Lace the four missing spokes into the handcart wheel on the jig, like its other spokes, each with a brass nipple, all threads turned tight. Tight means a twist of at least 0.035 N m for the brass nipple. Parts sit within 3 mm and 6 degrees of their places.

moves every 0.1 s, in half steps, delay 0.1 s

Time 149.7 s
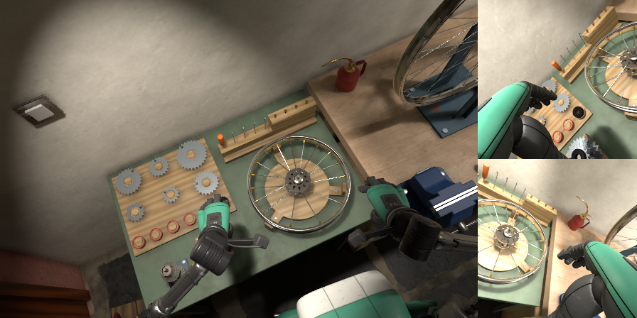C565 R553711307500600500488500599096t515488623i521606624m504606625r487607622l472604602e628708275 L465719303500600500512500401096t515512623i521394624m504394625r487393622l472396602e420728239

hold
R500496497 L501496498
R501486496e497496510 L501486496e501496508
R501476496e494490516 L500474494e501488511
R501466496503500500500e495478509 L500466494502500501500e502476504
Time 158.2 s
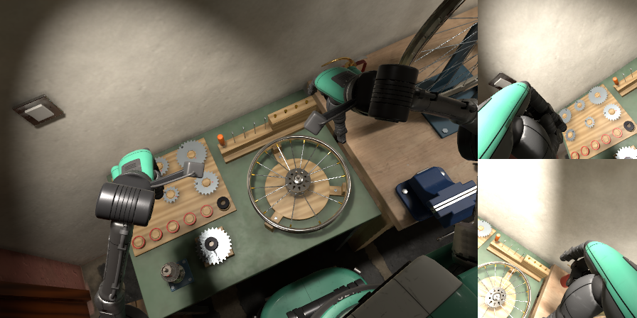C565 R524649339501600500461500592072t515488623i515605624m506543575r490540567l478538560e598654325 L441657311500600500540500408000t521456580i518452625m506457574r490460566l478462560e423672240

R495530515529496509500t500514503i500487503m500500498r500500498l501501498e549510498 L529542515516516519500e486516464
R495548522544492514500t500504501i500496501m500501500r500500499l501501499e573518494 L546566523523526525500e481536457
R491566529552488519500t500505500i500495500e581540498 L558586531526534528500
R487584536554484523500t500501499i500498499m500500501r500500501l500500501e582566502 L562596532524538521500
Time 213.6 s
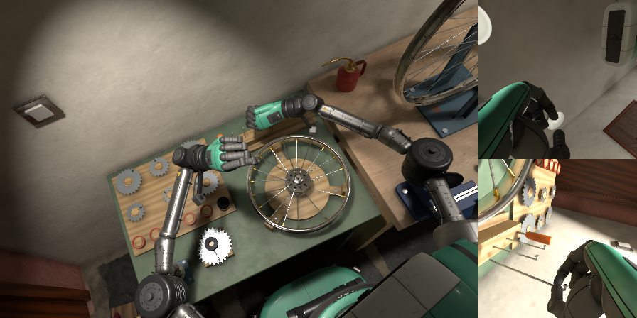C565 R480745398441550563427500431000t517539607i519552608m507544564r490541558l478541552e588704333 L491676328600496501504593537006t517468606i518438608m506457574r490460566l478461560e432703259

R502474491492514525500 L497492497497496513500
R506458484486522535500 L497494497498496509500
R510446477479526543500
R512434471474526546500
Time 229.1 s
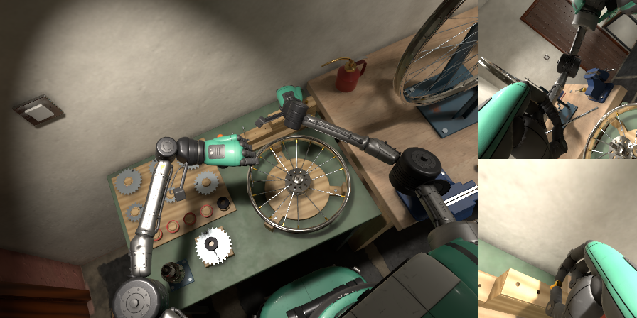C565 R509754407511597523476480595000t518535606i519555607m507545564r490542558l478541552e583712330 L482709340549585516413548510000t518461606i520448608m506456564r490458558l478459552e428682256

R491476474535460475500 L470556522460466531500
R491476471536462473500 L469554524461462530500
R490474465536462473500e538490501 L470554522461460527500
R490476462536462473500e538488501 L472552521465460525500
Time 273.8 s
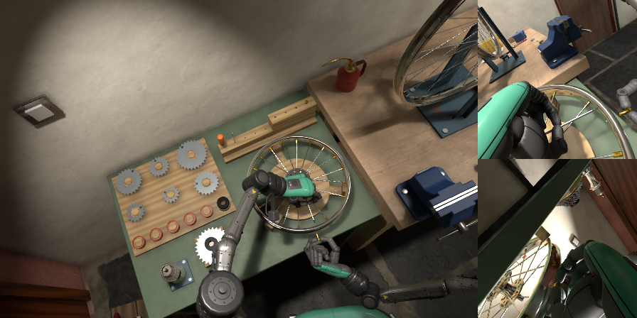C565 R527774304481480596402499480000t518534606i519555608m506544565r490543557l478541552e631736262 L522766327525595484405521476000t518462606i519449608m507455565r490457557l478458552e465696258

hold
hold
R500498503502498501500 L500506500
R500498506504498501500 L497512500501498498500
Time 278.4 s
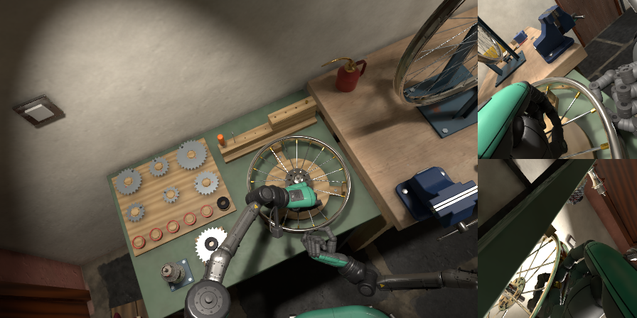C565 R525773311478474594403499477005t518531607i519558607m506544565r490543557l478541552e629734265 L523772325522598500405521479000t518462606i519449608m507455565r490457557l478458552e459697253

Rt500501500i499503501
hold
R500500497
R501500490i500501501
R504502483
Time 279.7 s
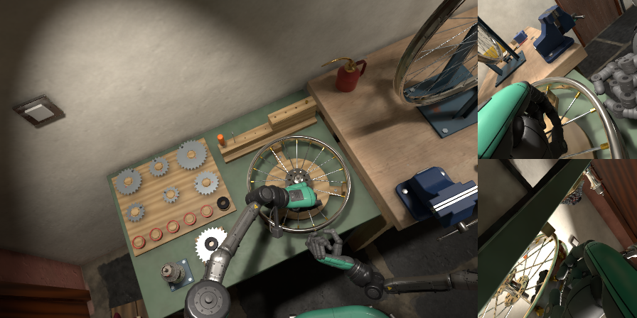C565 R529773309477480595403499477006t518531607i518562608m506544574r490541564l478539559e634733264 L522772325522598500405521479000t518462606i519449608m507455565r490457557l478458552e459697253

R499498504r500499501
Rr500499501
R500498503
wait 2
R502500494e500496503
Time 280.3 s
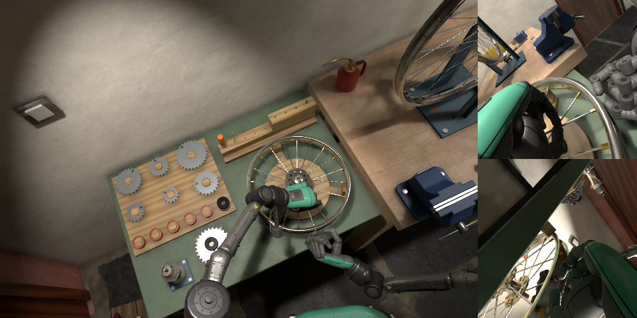C565 R529773309477480595403499476006t518531607i518562607m506544574r490540566l479539559e634733264 L523772325522598501405521479000t517462606i519449608m507455565r490457557l478458552e459697253

R506502484i499501501
R508506470
R511504462497500500500 L498500499500502500500
R515482473489496501500 L494500498500508500500
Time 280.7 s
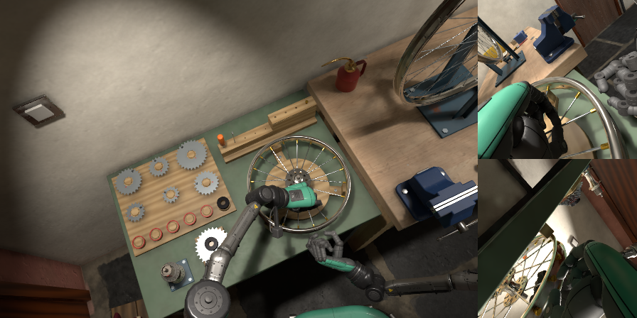C565 R530773307477480595403499477007t518531607i518562608m506544574r490540566l479539559e635733264 L523772325522598500405521479000t518462606i519449608m507455565r490457557l478458552e459697253

R518454489476490503500i500499500 L487498497502516501500
R524420502463484503500e574428516 L483498496502524501500
R531398510456478502500e586402513 L479500497500528500500
R532392527459476499500e581394504 L474500499500530500500
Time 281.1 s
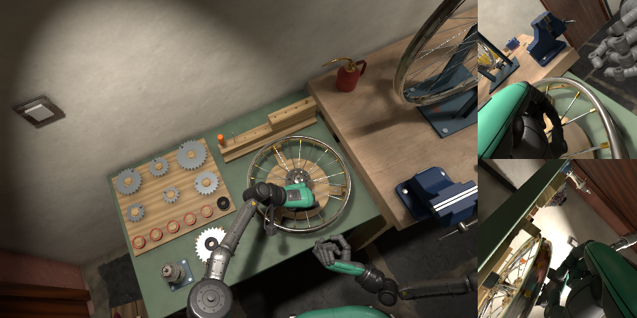C565 R533768303473492596404495472006t518531607i518562608m506544574r490540566l479539559e646726264 L521772325521598499403521487000t518462606i519449608m507455565r490457557l478458552e460698254

R529396546466478494500e565398498 L473500501500532500500
R522408566471480491500e541410501 L472500502500534500500
R516424582476482488500 L473502503499534502500
R507442596482486487500 L474500506499532502500
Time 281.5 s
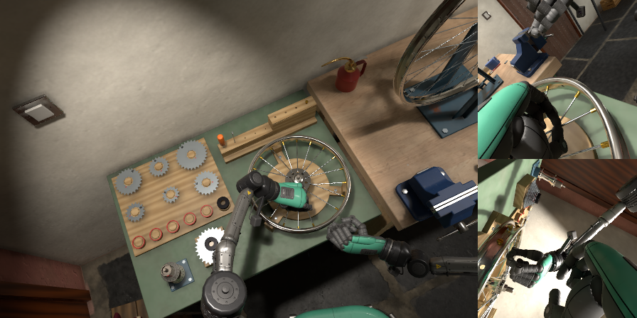C565 R539745312456523587410487458006t518531607i518562608m506544574r490540566l479539559e659704265 L514772324521598493403521513000t518462606i519449608m507455565r490457557l478458552e468701259

R499458605486490485500 L478500507500530500500
R491478606489494485500 L481500507502524501500
R485490600490498487500 L489498504500516503500e608532522
R488498563495500490500 L496498499499508502500e583526508
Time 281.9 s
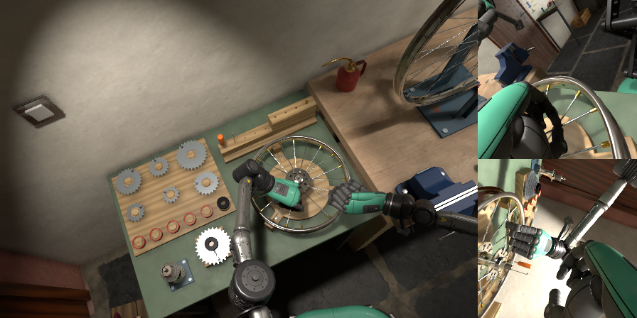C565 R540736331453536581412491453006t518531607i518562608m506544574r490540566l479539559e655697270 L510772325519598489408522532000t518462606i519449608m507455565r490457557l478458552e484705265

R496498523498500496500 Le534510500
L500498497e506500500
R501500496 Le501500498
hold
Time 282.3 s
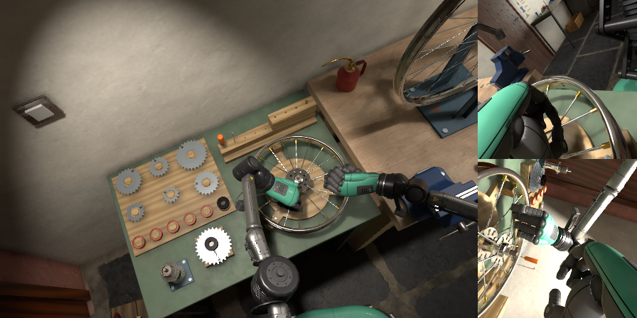C565 R538736342454542579412494452006t518531607i518562608m506544574r490540566l479539559e650697273 L509772325518598488410521537000t518462606i519449608m507455565r490457557l478458552e495709266

hold
hold
hold
Lt501498499i500502499
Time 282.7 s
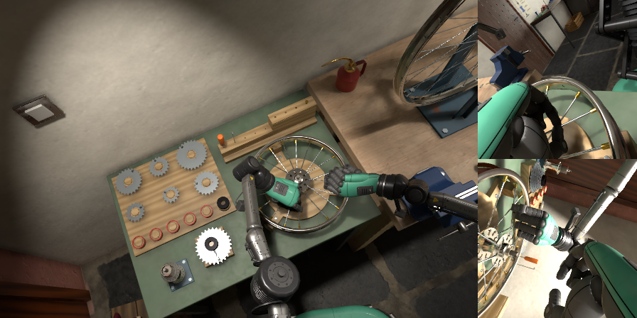C565 R538736342454541579412494452006t518531607i518562608m506544574r490540566l479539559e650697273 L509772325518598488410521537000t518462606i519449608m507455565r490457557l478458552e495709266

Lt500499500i500501500
Lt500501500i500499500
Lt500502500i500498500
Lt500503500i500497500
Lt500507501i499491500m500500502r500500502l500502502
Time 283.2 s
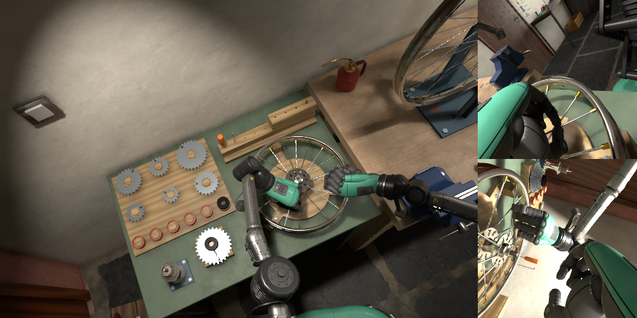C565 R538736342454541579412494452006t518531607i518562608m506544574r490540566l479539559e650697273 L509772325518598488409521537000t518463606i519448608m507455565r490457557l478458552e495709266

Li499491500m500500506r500500504l500502503
Lt500503500m500501507r500502506l500501502
Lm499501506r500501504l501500502
Lm499501504
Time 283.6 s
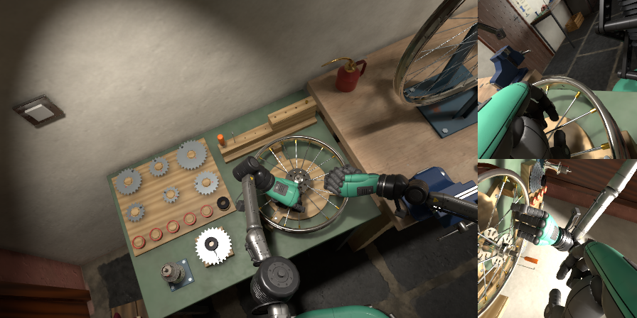C565 R538736342454541579412494452006t518531607i518562608m506544574r490540566l479539559e650697273 L509772325518598488409521537007t518469607i518439608m507456570r490458561l478460555e495709266

Lr500500502l500500502
Lm500500501l500500502
R501494498503498497500 L499496502e476488498
R507486498505496494500 L498486499r500501501l500500502e430468493
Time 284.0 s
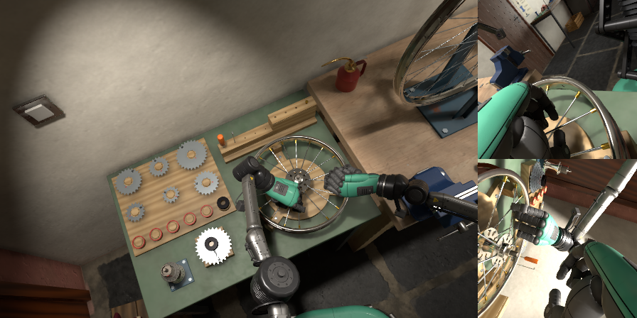C565 R538736342454541579412495452006t518531607i518562608m506544574r490540566l479539559e650697273 L509772325518598488409521537006t518468606i518438608m506457574r490459565l478460557e495709266

R511478499509494492500 L500478494e423464489
R504480514508494488500 L500470494r500501501e444470489
R493494539502496486500 L500468494l501501501e461476490
R480512557494502489500 L497464497498494493500
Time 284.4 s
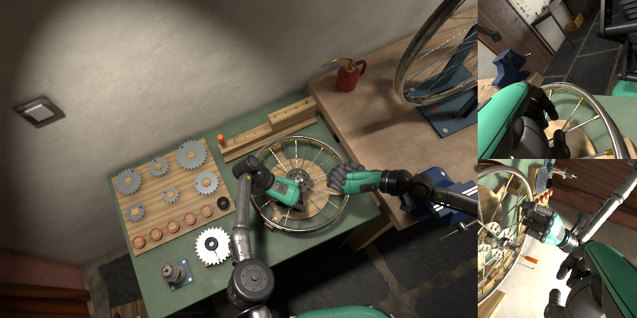C565 R539732344454541579414504449006t518531607i518562608m506544574r490540566l479539559e650693273 L509767324518598488409521537006t518468606i518438608m506457574r490460566l478460559e481703265

R471532562485508495500 L491460498493486484500
R468536552486512501500 L488448495489480470500
R476530537490510502500 L488428490484474457500
R486516520493506502500 L493410484483474449500
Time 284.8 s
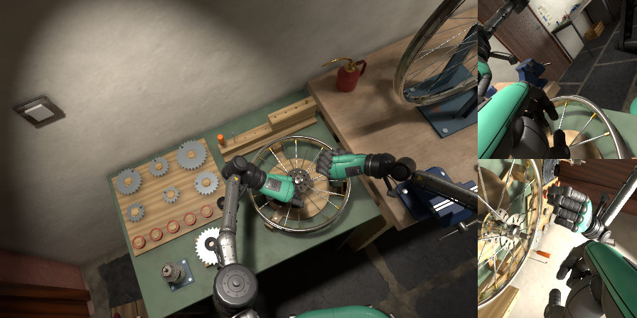C565 R534739356460549578412502453006t518531607i518562608m506544574r490540566l479539559e637694279 L508757324535593486411537525006t518468606i518438608m506457574r490460566l479461560e473700262

R495506506 L500400479484478442500
L508394475487486441500
L517394475493496441500
L525394474497502442500
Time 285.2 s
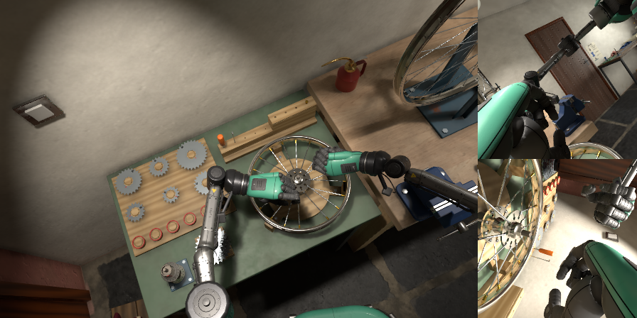C565 R532740358461550577411500454006t518531607i518562608m506544574r490540566l479539559e634696280 L509734319570569484431572508006t518468606i518438608m506457574r490460566l479461560e460701253

L532396472503506444500
L539396470507508448500e485502484
L544396467512510452500
L550398466515512455500
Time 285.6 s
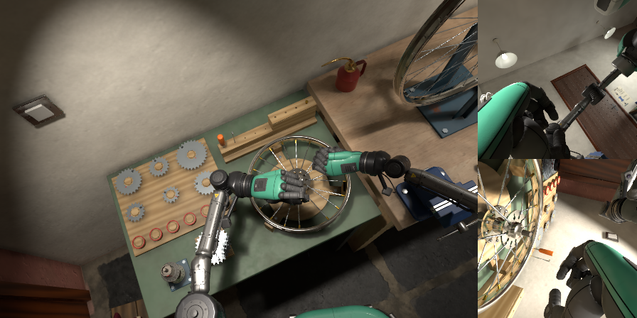C565 R532740358461550577411500454006t518531607i518562608m506544574r490540566l479539559e634696280 L517710313591538483464592513006t518468606i518438608m506457574r490460566l479461560e455702248

L553402469517512456500
L557404470518512458500
L560406467518512458500
L554418470516510463500
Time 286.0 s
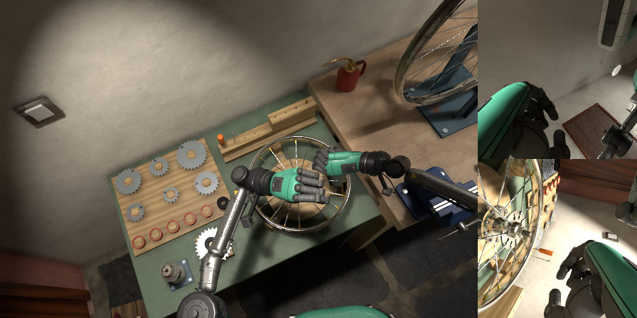C565 R533741358461550577411500455006t518531607i518562608m506544574r490540566l479539559e634696280 L529687306597511477496596528006t518468606i518438608m506457574r490460566l479461560e456703249

L542440478511508472500
L525464487506506484500
L510484495
L501496498
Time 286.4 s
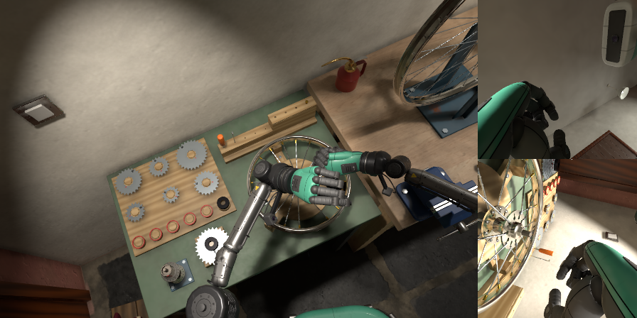C565 R533740358461550577411500455006t518531607i518562608m506544574r490540566l479539559e634696280 L537675302596496472514593534006t518468606i518438608m506457574r490460566l479461560e460705253

hold
hold
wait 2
B503500504
B509501510
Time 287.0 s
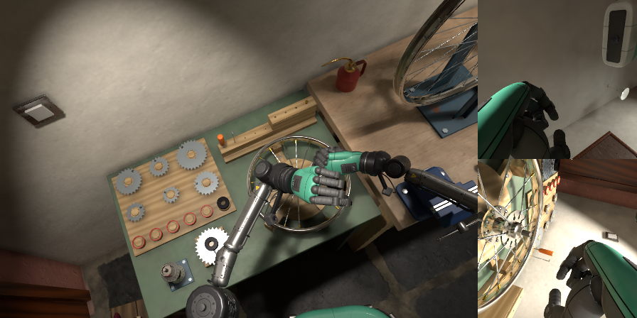C565 R533740358461550577411500455006t518531607i518562608m506544574r490540566l479539559e634696280 L537675302596496472514593534006t518468606i518438608m506457574r490460566l479461560e461705253

B516503517
B522505524
B527505530
B531506534
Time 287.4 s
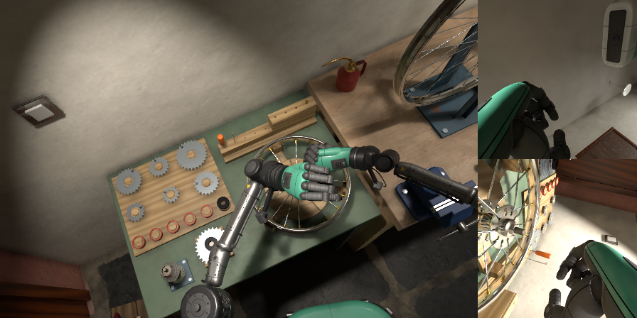C565 R523740362457550575413500450006t518531607i518562608m506544574r490540566l479539559e628696289 L530675306597496477512593535006t518468606i518438608m506457574r490460566l479461560e456705254

B534507536
B535507538
B534507538
B533507537
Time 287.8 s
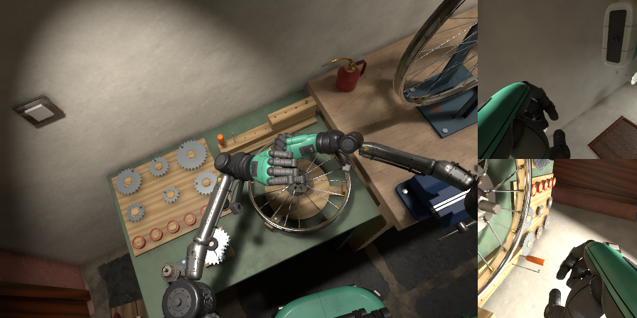C565 R501740371449550570419500441006t518531607i518562608m506544574r490540566l479539559e613696310 L513675317599496488508593536006t518468606i518438608m506457574r490460566l479461560e446705256

B531506534
B527505530
B522504524
B517503518
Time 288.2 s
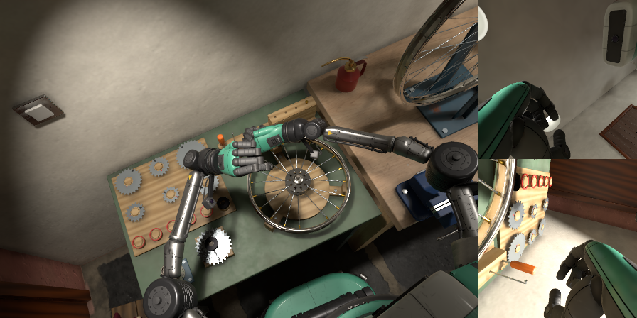C565 R480741377443550565425500434006t518531607i518562608m506544574r490540566l479539559e596696327 L498676324600496497505593536006t518468606i518438608m506457574r490460566l479461560e436705257

B510502511
hold
hold
hold
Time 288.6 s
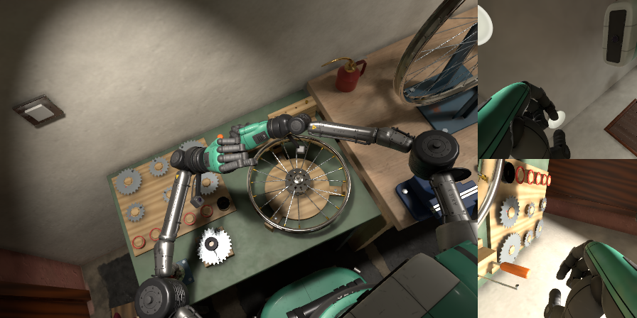C565 R470741379440551562428500430006t518531607i518562608m506544574r490540566l479539559e590696333 L490676327600495502504593537006t518468606i518438608m506457574r490460566l479461560e432705257

hold
hold
hold
hold
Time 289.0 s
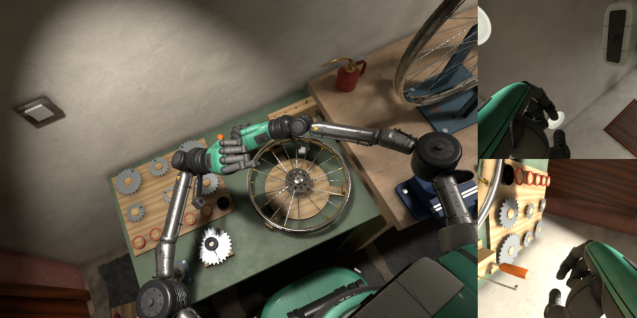C565 R470740379440550562428500430006t518531607i518562608m506544574r490540566l479539559e590696333 L491675326600496502503593537006t518468606i518438608m506457574r490460566l479461560e432705257

hold
R500502500
R493528508
R488558516
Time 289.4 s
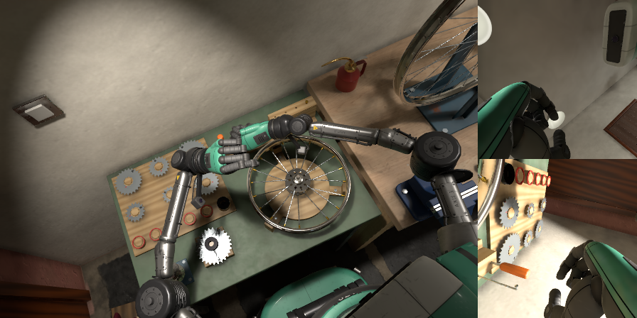C565 R470741379440550562428500430006t518531607i518562608m506544574r490540566l479539559e590696333 L490675326600496502503593537006t518468606i518438608m506457574r490460566l479461560e432705257

R485570521
R485566521502502501500
R491540511
R497512503
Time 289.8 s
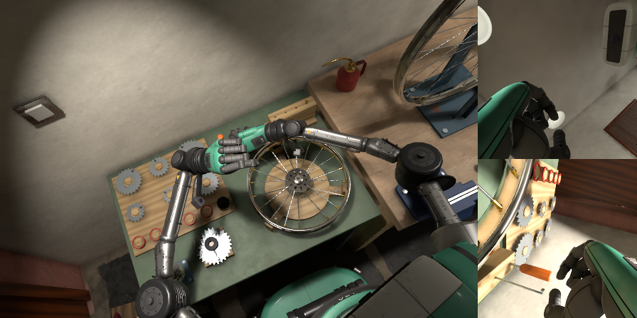C565 R467752382440550562428500430006t518531607i518562608m506544574r490540566l479539559e583708330 L490675326600496502503593537006t518468606i518438608m506457574r490460566l479461560e432705257

R502498501500500500500
hold
hold
hold
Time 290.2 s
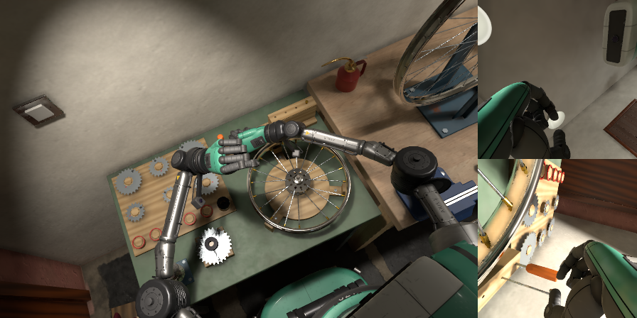C565 R467756383440550563428500431006t518531607i518562608m506544574r490540566l479539559e581709330 L491675326600496502503593537006t518468606i518438608m506457574r490460566l479461560e432705257

hold
R490508512
R481516526
R481520526
R482516521
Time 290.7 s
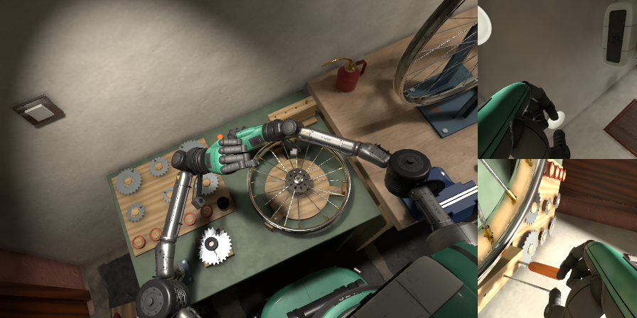C565 R465757385440550562428500431006t518531607i518562608m506544574r490540566l479539559e576711328 L491675326600496502503593537006t518468606i518438608m506457574r490460566l479461560e432705257

R487512515
R491506511
R495504506
hold
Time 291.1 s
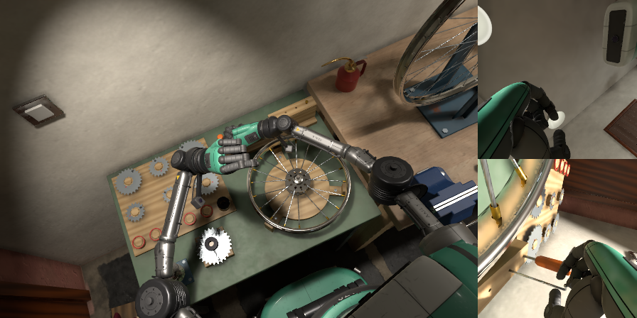C565 R462761390440550562428500431006t518531607i518562608m506544574r490540566l479539559e567713325 L490675326600496502503593537006t518468606i518438608m506457574r490460566l479461560e432705257

hold
Rt500503500i501497500
Rt500505500i501494500
hold
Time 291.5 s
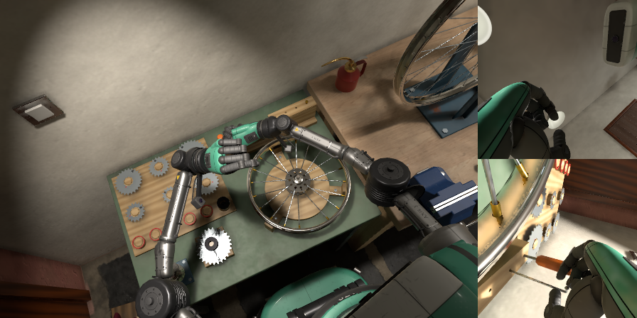C565 R461761390440550563428500431006t518532607i518561608m506544574r490540566l479539559e566713324 L490675326600496502503593537006t518468606i518438608m506457574r490460566l479461560e432705257

Ri500494500
Ri500494500
Rt500501499i501495499
Rt500502500
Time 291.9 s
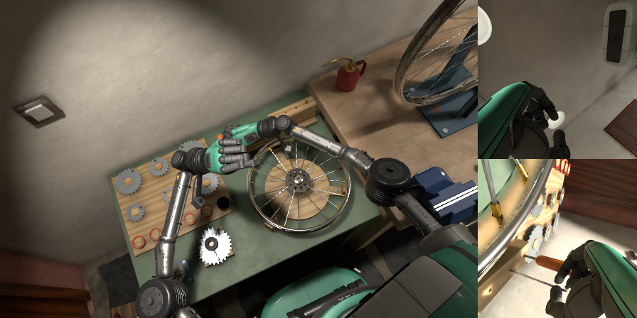C565 R461761390440550563428500431000t518536607i519555609m506544574r490540566l479539559e566713324 L490675326600496502503593537006t518468606i518438608m506457574r490460566l479461560e432705257

Rt499503500i500499499
Rt500504500
Rt500500499
Rt501502498i501496498m500500499r500500499l500500499
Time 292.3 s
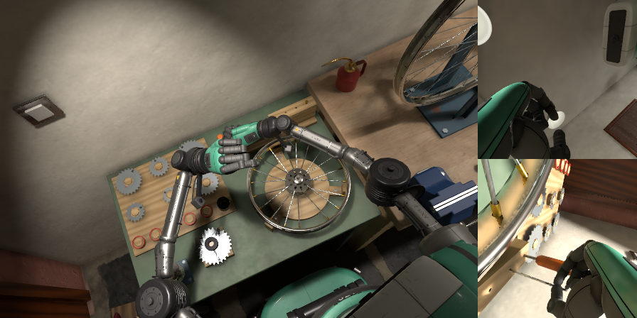C565 R461761390440550563428500431000t517538607i519552608m506544574r490540566l479539559e566713324 L490675326600496502503593537006t518468606i518438608m506457574r490460566l479461560e432705257

Ri501495497m500500497r500500497l500500497
Rt500504498
R501496498m500500497r500500497
R500486500i501496498m500500497r500500497l501501498
